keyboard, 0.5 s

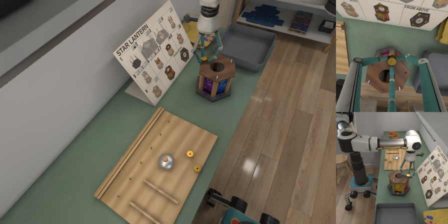R 114 555 609, 0 100 0, 81 0 59, 32, tips 0 -23 199, 19 11 200, -19 11 200. Base. Camera 706, -7 85 52, 100 8 0

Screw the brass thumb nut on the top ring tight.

> x14 thumb 0 9 1 index -5 -3 0 middle 6 -4 0
